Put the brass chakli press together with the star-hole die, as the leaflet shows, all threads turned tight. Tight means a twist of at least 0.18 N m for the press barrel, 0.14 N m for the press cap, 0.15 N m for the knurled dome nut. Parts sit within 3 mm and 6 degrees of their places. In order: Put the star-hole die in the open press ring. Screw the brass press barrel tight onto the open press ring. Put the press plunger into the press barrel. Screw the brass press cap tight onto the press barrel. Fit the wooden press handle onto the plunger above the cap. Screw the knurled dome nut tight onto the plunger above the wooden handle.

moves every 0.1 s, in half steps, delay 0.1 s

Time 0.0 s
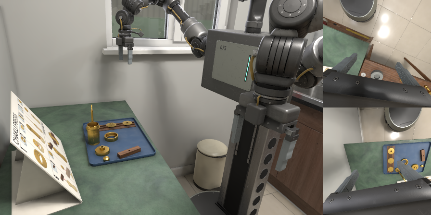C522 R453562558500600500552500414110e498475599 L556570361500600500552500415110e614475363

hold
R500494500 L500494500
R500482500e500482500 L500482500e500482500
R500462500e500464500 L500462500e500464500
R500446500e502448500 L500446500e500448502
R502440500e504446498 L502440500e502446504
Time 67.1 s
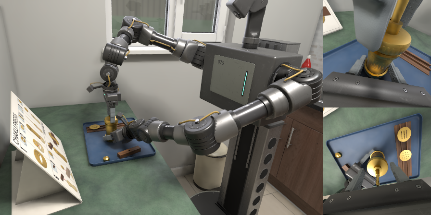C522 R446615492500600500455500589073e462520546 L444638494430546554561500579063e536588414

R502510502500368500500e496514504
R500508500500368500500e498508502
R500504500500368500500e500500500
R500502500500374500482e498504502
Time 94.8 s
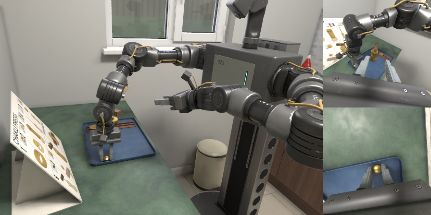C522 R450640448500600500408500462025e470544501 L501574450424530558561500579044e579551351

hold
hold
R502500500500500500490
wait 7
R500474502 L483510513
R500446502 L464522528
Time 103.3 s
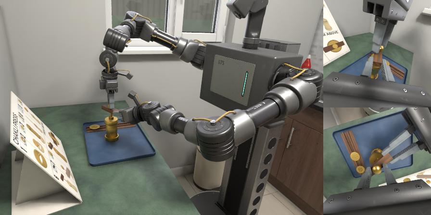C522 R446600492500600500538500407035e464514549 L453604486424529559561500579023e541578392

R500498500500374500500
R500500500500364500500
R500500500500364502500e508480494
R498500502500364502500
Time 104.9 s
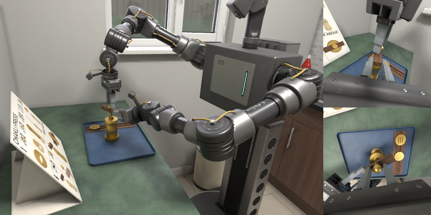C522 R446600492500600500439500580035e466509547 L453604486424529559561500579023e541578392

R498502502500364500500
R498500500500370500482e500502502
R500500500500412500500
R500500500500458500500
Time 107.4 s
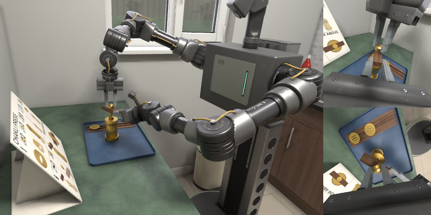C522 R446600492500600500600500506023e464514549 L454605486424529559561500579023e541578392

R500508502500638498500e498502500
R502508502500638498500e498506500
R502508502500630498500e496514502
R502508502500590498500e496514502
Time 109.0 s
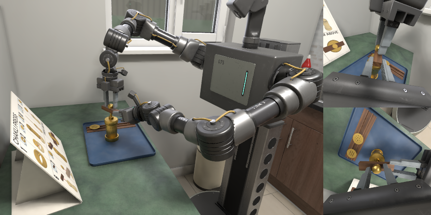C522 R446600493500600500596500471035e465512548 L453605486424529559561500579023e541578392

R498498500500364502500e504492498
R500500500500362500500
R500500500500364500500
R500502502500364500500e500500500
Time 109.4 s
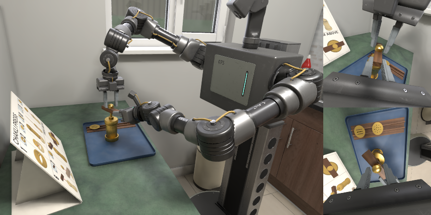C522 R446600492500600500584500555035e466510548 L454605486424529559561500579023e541578392

R500500500500364500500
R500500502500364500500e498504504
R500500500500364500500
R500500502500364500500
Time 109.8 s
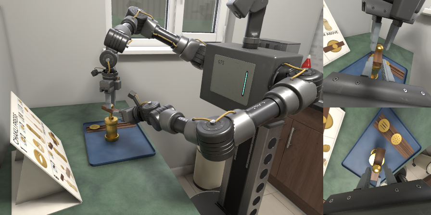C522 R446600492500600500522500597035e466509547 L453605486424529559561500579023e541578392

R500500500500362500500e498504502
R500500500500362502500
R498502500500364500500e498508504
R498500502500366500500
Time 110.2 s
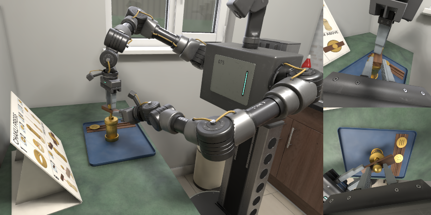C522 R447600492500600500431500572035e466510548 L454605486424529559561500579023e541578392

R500500500500374500482
R500500500500412500500
hold
hold
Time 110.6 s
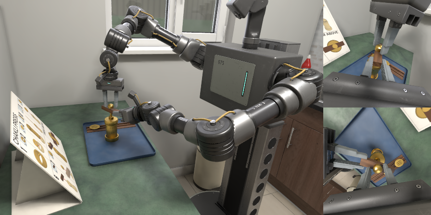C522 R446600492500600500400500503035e467508547 L453605486424529559561500579023e541578392

hold
hold
R502500500498508500500
R502502500498548500490
R502504500498594500500
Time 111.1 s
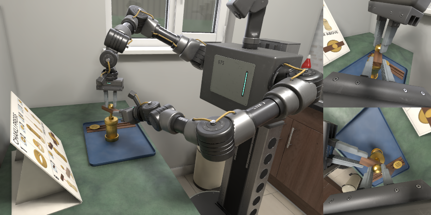C522 R446600492500600500400500500025e467508547 L454605486425529559562500579023e541578392

R502506500500626498500
R500508500500636498500
R500508500500638498500
R500508502500638498500
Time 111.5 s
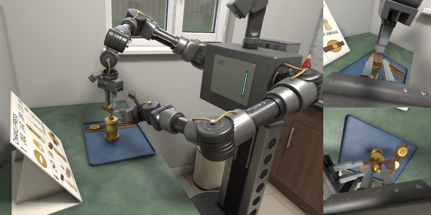C522 R446600492500600500422500563024e465512548 L454605486424529559561500579023e541578392

R500508502500638498500e496508502
R500508502500638498500e500500500
R500508502500638500500e498502500
R500508502500638500500e500502500
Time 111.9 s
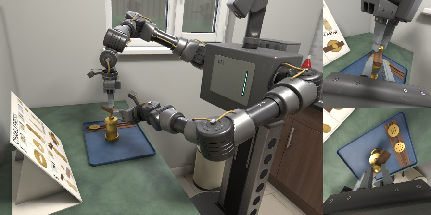C522 R446600492500600500498500600024e464514549 L454605486424529559561500579023e541578392

R500508502500638498500e498504498
R500508502500640498500e498506500
R500508502500640498500e500500502
R500508502500638498500e500500500
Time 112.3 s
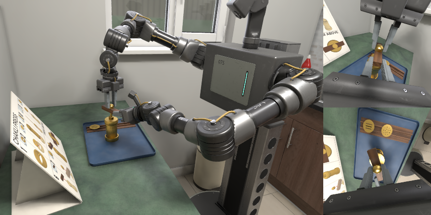C522 R446601492500600500576500565024e464514549 L454605486424529559561500579023e541578392

R500508502500638498500e498506502
R500508502500638498500e498504500
R500508502500638498500e498506502
R502508502500638498500e496512502
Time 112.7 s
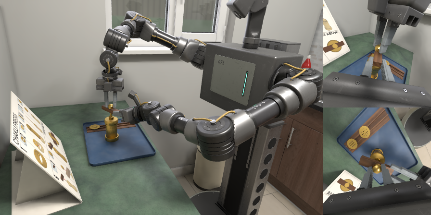C522 R446601492500600500599500484024e464514549 L454605486424529559561500579023e541578392

R502508502500638498500e498508502
R502508502500632498500e498504498
R502508502500588498500
R502508502500542498500
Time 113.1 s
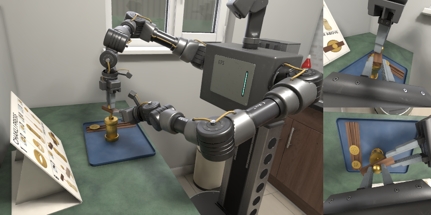C522 R446601492499600500552500414024e464514549 L454605486425529559562500579023e541578392

hold
hold
hold
R502504502500502498511
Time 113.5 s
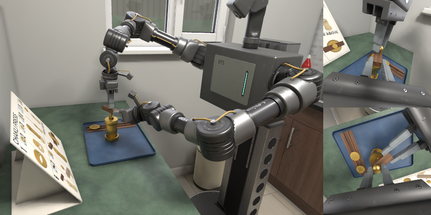C522 R446601492500600500535500406024e464515549 L454605486425529559562500579023e541578392

R502500502500494498500
R502500502500452500500
R500498500500406500500e506484496
R500500500500374500500
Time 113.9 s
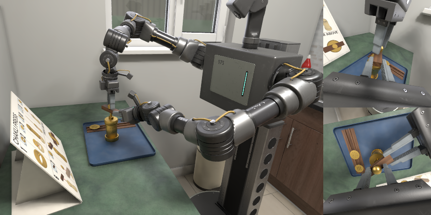C522 R446601493500600500551500414035e464515549 L453605486424529559561500579023e541578392

R498500500500366500500e510476493
R498500500500364500500
R498500500500364500500
R500500500500362500500e502494498
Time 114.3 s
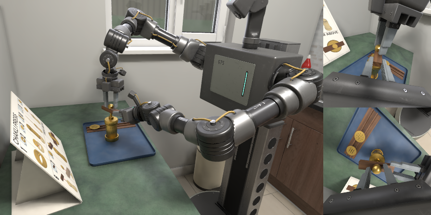C522 R446601492500600500598500481035e466511548 L453605486424529559561500579023e541578392

R500500502500362500500
R500500500500364500500e498502504
R500500500500364502500
R500500500500364502500
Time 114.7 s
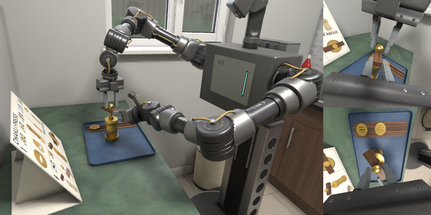C522 R446601492500600500577500564035e466510547 L453605486424529559561500579023e541578392

R500500500500362500500e500502502
R500500500500364500500
R500500502500364500500e498508504
R498500500500364500500
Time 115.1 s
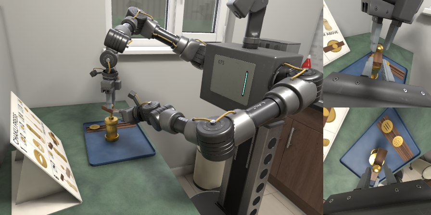C522 R447601492500600500512500599035e466510548 L454605486424529559561500579023e541578392

R500500500500364500500
R500500500500364500500e498502500
R500500500500364500500
R498502502500364500500
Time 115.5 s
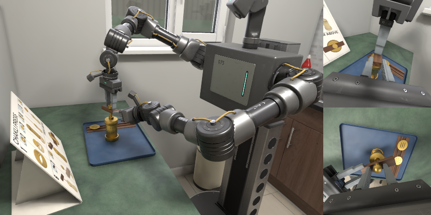C522 R447600492500600500424500565035e466509547 L454605486424529559561500579023e541578392

R498500500500372500482e500502502
R500500500500410500500
hold
R500502500500490500500
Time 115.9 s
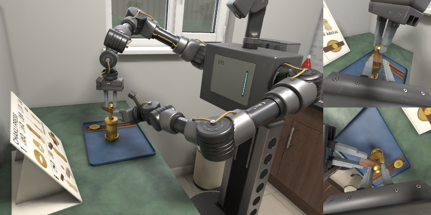C522 R446601492500600500400500500024e466510547 L454605486425529559562500579023e541578392

R502502500500508500500
R502504500500548500500
R502504500498596500490
R500508500498628500500
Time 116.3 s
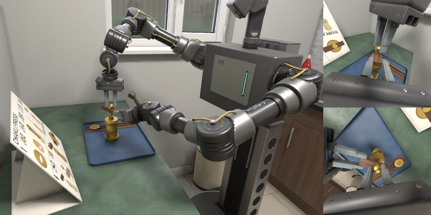C522 R446601492500600500401500515024e466510548 L454605486425529559562500579023e541578392

R500508500498636500500
R500510500500638498500e492520504
R500510500500638498500e498506498
R500510500500638498500e498504498
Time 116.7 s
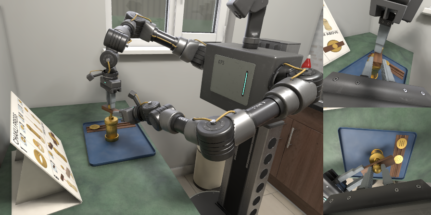C522 R446601492499600500446500584024e464514549 L454605486424529559561500579023e541578392

R500510502500638498500e496510500
R500510502500638498500e498504500
R500510502500638498500e498504500
R500510502500640498500e498506500
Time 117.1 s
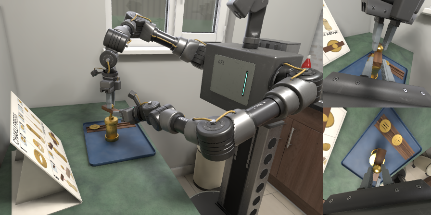C522 R446601492500600500530500595024e464515549 L454605486424529559561500579023e541578392

R500510502500638498500e500502500
R500510502500638498500e498506500
R500510502500640498500e498506500
R500510502500640498500e498502498
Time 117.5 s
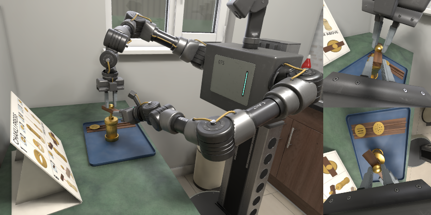C522 R446601492500600500592501538024e464514549 L454605486424529559561500579023e541578392

R500510502500640498500e498504498
R502510502500638498500e498504498
R502510502500638498500e498504498
R502510502500636498500e498506502
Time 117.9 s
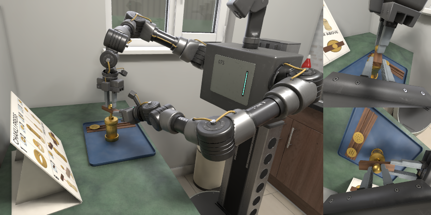C522 R446601492499600500588501453024e464514549 L454605486425529559562500579023e541578392

R502510502500630498500e494516500
R502510502500590498500e494516502
hold
R502510502500512498500
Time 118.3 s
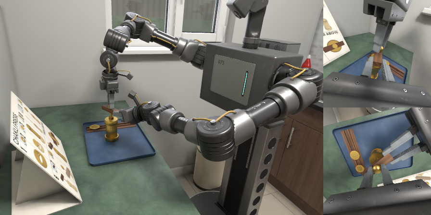C522 R446601492499600500537500407024e463515549 L454605486425529559562500579023e541578392

hold
hold
R502506502500500498511
R502502502500492498500
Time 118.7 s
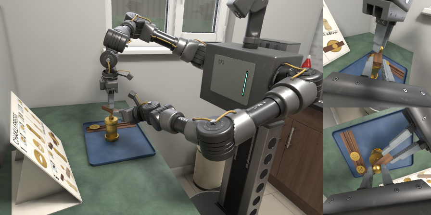C522 R446601492499600500535500406024e463515549 L454605486425529559562500579023e541578392

R500500500500452498500
R500496500500406500500
R500498500500374500500e508480494
R500500500500366500500
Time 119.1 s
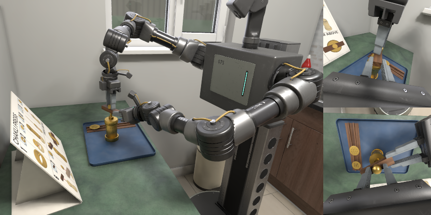C522 R446601492500600500567500426035e464515549 L454605486424529559561500579023e541578392

R498500500500364500500
R500500500500364500500e508480494
R500500500500364500500
R500500500500366500500e504490496
